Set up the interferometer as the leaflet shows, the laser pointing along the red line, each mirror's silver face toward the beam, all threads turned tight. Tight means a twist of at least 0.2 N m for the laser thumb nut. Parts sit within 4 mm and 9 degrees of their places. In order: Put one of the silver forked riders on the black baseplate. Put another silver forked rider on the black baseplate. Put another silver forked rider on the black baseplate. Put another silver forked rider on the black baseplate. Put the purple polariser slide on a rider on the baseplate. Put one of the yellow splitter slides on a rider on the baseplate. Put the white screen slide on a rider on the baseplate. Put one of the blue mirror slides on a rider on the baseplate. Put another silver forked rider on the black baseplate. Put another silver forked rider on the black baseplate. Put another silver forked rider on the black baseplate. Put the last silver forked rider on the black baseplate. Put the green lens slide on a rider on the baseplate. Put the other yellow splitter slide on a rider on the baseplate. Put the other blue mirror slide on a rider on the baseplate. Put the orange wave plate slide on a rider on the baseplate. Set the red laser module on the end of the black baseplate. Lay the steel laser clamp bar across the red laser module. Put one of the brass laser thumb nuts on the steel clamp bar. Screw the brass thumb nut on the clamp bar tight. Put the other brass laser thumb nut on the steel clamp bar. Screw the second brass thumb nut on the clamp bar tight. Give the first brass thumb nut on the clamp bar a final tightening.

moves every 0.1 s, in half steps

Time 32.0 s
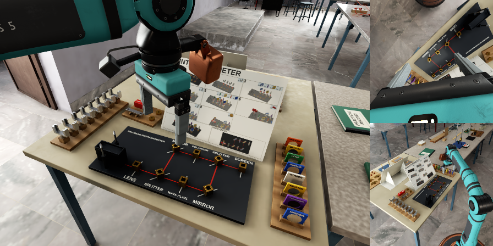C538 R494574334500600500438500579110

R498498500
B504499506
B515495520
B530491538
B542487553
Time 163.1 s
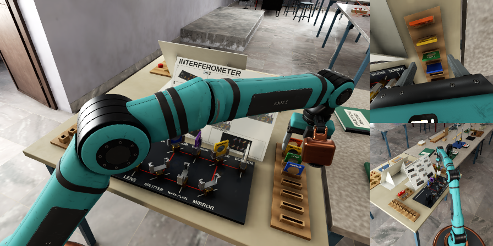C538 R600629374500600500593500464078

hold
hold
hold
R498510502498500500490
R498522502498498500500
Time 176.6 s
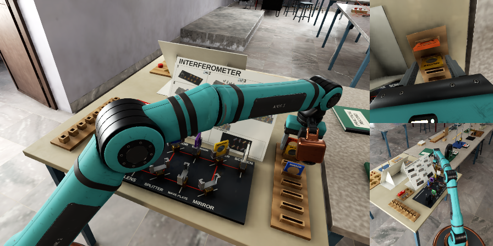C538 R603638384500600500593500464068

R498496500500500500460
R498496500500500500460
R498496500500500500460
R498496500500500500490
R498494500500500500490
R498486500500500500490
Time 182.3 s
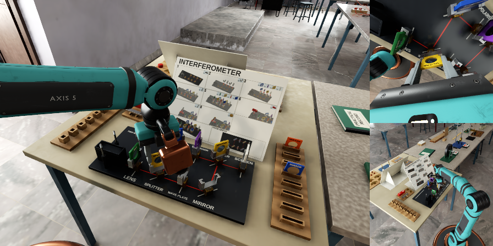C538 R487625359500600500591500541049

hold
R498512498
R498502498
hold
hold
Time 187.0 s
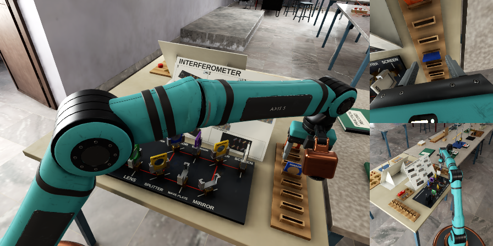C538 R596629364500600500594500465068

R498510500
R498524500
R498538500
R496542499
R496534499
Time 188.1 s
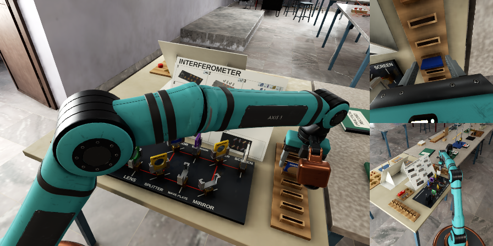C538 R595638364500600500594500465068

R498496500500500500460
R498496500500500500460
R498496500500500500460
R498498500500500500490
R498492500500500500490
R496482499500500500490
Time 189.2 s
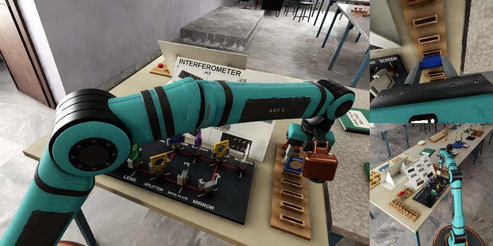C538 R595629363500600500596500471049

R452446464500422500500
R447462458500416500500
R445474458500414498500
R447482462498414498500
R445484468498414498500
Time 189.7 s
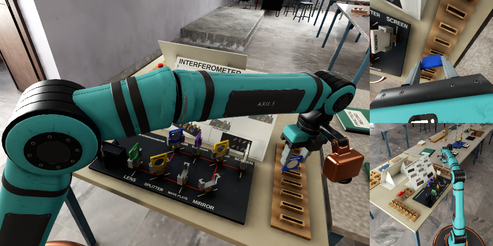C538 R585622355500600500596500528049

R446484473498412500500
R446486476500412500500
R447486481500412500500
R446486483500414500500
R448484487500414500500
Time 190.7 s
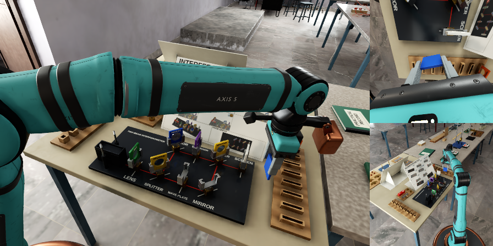C538 R564617348500600500503500600049

R448486493500414500500
R448486493500414500500
R446488493500414500500
R446486495500412500500
R446486495500412500500
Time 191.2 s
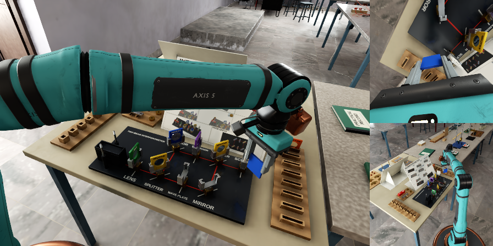C538 R554615347500600500445500583049

R445486497500412500500
R444488496500414500500
R442488496500414500500
R438488495500414500500
R436488495500412500500
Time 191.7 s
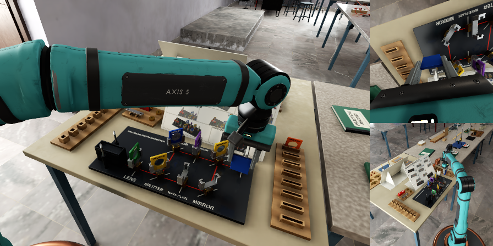C538 R543613346500600500406501535049

R431490496500412500500
R427492495500412500500
R426502495500416502500
R427514495500422502500
R442526496500438502500
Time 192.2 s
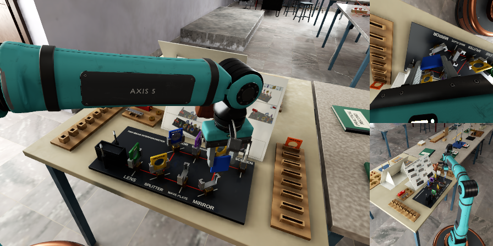C538 R529613345500600500403500475049

R464532499
R482524498500484500500
R494514501
hold
hold
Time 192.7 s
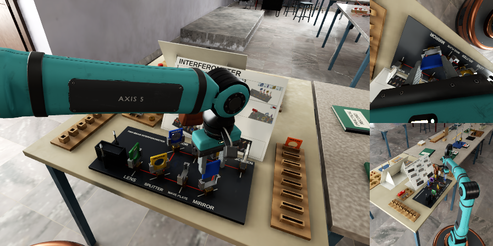C538 R525618345500600500409500459049

hold
R498504498
R498508498
R498514498500498500500
R498516500
R498522500
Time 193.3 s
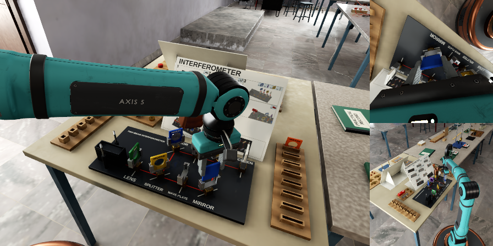C538 R525620345500600500409500459049

R498528500
R496532499
R496532499
R496522499
hold
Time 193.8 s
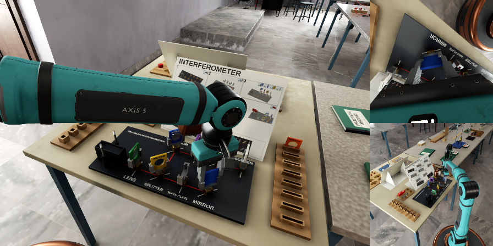C538 R525627345500600500409500459049

hold
hold
R498500500500500500519
hold
hold
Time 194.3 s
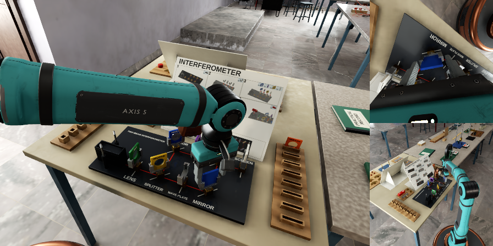C538 R525627345500600500409500459068

hold
R496490501
R496480501
R496464499
R498446500
R512434502500504500500
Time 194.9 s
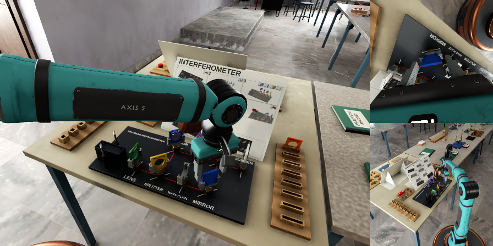C538 R525623345500600500409500459068

R535430507500510500500
R567446514500520500500
R598468518500528500500
R620490523500534500500
R632502525500536500500
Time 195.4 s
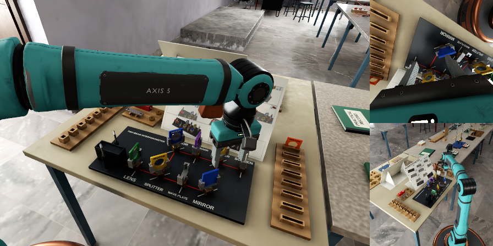C538 R538613348500600500404500472068

R634504526500536498500
R634502526500538498500
R632500525500538498500
R634500526500538498500
R633502528500538498500
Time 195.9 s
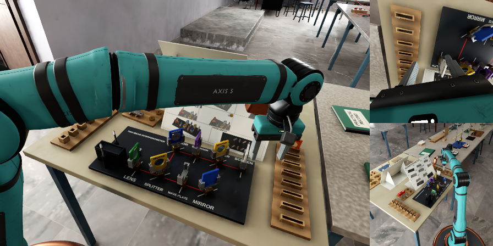C538 R566614353500600500400500498068

R633500530500538500500
R630502533500538500500
R629502539500536500500
R622504552500534498500
R611508568500530498500
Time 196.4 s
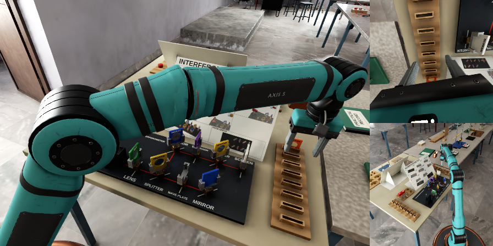C538 R593615361499600500403499524068

R590512590500524498500
R565516609500518498500
R540518625
R520522631
R507532616
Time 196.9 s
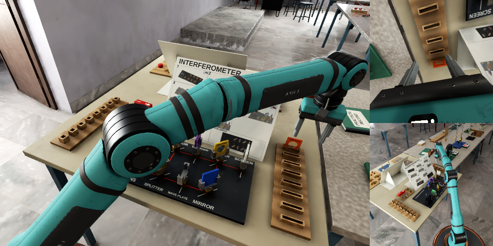C538 R607619382500600500407500536068

R500544590500498500500
R496548556
R496544528
R498530512
hold
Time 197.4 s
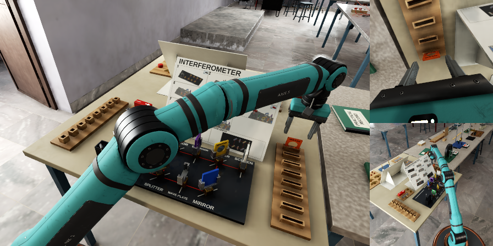C538 R607628395500600500407500536068

hold
hold
hold
R498510500
R498524500
R498538500
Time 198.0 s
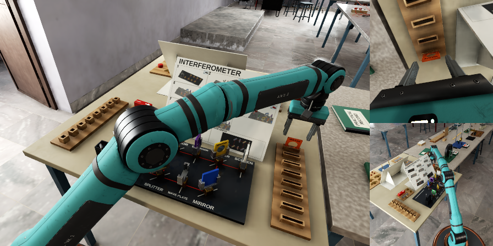C538 R607630395500600500407500535068

R498542500
R496534499
R496524499
R496512499
hold
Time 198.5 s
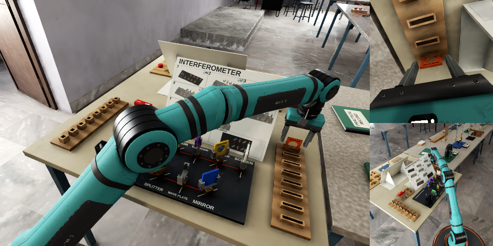C538 R607638395500600500407500536068

R498498500
hold
hold
R498496500500502500460
R498496500500502500460
R498496500500502500460
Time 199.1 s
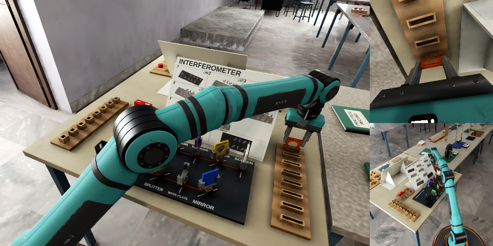C538 R607638395500600500407499536049

R498496500500500500490
R496492499500500498490
R496482499500500498490
R496468499
R498452500
R498434500500498500500
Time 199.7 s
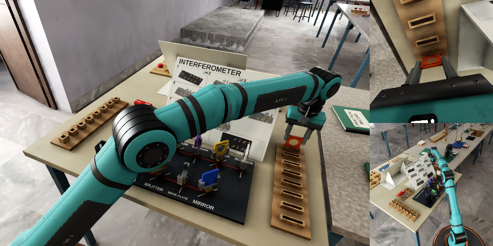C538 R607634395500600500407500536049

R496412499
R490390500500494500500
R481374502500492500500
R465370503500484500500
R446374503498474500500
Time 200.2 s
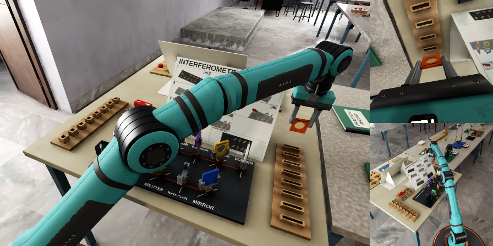C538 R605613395500600501405500532049

R427390495498464500500
R413412486498458500500
R403440474500454502500
R397464466500454502500
R394482460500452500500
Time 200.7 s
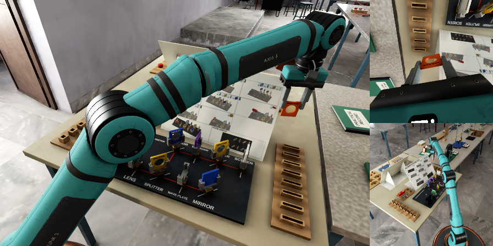C538 R589597392500600500400500504049

R391496455500452500500
R390504451500452500500
R388510448500454500500
R386514448500454500500
R386516448500452500500
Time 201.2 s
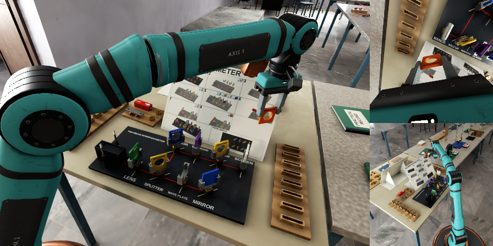C538 R567598382501600500405500470049

R385518445500452500500
R387520446500452502500
R387520446500454502500
R387520446500454502500
R385520445500454500500
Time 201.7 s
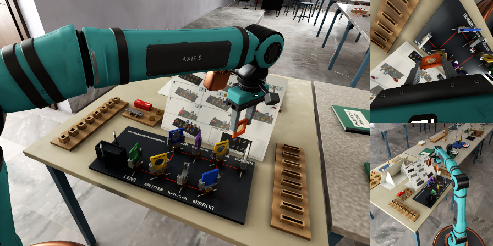C538 R545603371500600500420500440049

R385520445500452500500
R383520445500452500500
R385518445500452500500
R383520445500454502500
R385520445500454502500
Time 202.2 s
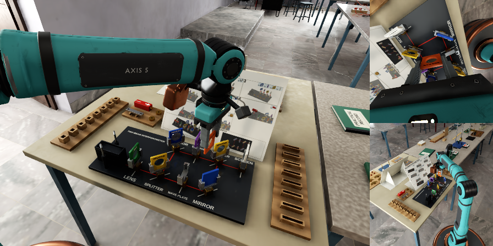C538 R521607360501600501445501417049

R396530450498458502500
R418544461498468500500
R446550475498480500500
R472546488500490500500
R489530496
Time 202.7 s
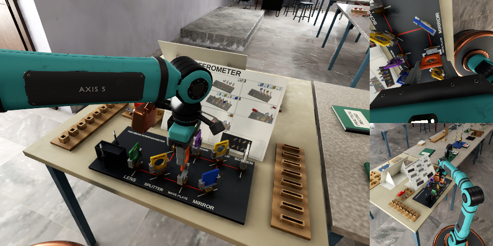C538 R506616352500600500464500407049

hold
hold
hold
hold
R496504499
R496510499
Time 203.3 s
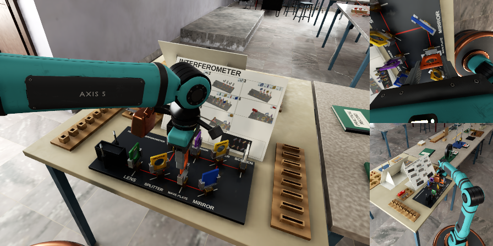C538 R506619352500600500465500407049

R496514499
R496516499
R498522500
R498528500
R498534500
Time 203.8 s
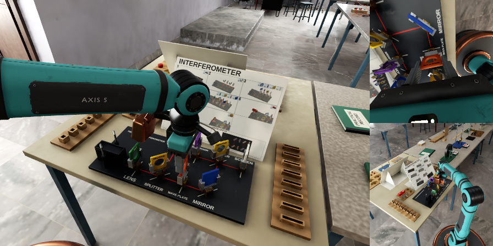C538 R506623352500600500465500407049

R498532500
R498522500
hold
R496502497
hold
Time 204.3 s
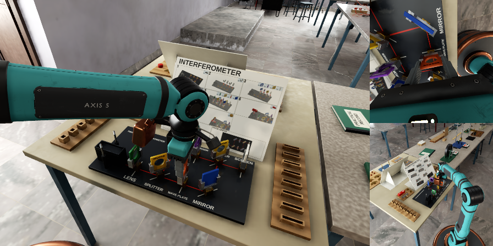C538 R506627352500600500465500407049

hold
R498502498500500502517
hold
hold
R496498499
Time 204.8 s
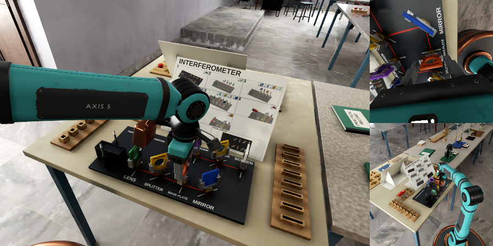C538 R506627352500600500465500406066

R496490499
R496480499
R498462500
R498446500
R490436516
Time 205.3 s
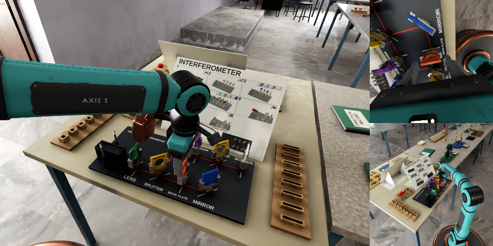C538 R506621352500600500465500407066

R479440545
R461454580500502498500
R449474608
R440492622500504500500
R436504630
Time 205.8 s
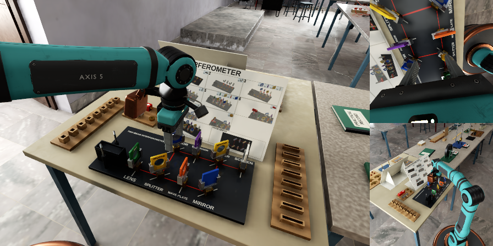C538 R497615370500600499463500407066

R436510632502504500500
R436514634502504500500
R436516634502506500500
R436518634
R436516634502506500500
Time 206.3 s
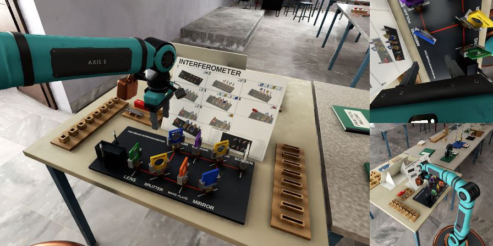C538 R484618397500600499460499408066

R434518631
R434516631502506500500
R436518632
R436516632502504500500
R438518634502504500500
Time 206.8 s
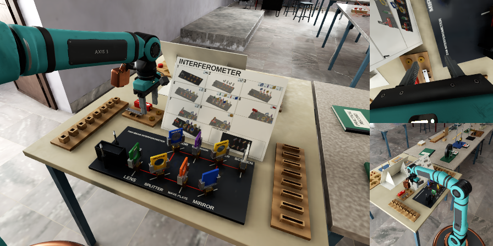C538 R471622424501600499457500410066

R436518632502504502500
R436520632502504502500
R438524632502504500500
R438530630502504500500
R445538617
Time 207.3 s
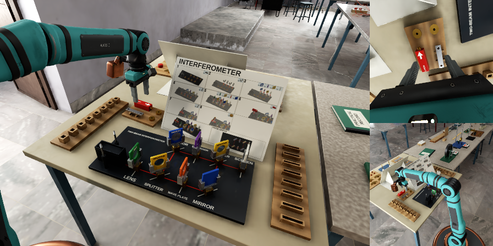C538 R458627450500600499454499411066

R454546595502502500500
R468546565
R483542533
R495528513
hold
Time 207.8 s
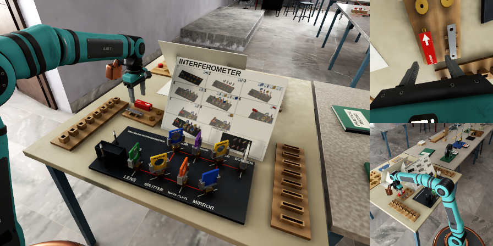C538 R453635461500600500453500411066

R500504498
hold
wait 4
R503498496
R503498495
hold
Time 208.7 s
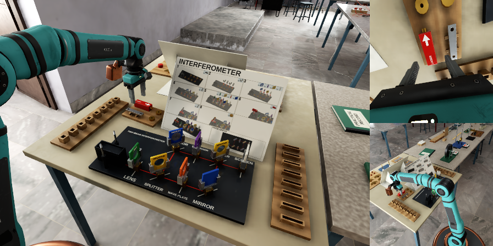C538 R453636461500600500454500411066

hold
hold
R503502496500500500479
R505510495
R505522495
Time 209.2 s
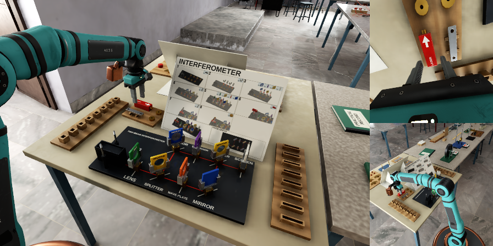C538 R454637461500600500454500411045

R505532497
R502532498
R500528498
hold
hold
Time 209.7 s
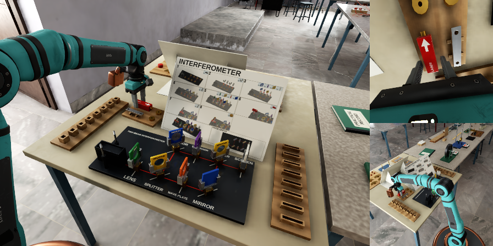C538 R454643461500600500454500411045

R500500498
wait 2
R500498498502500500460
R500498498502500500460
R500496498500500500460
R501496496500500500472
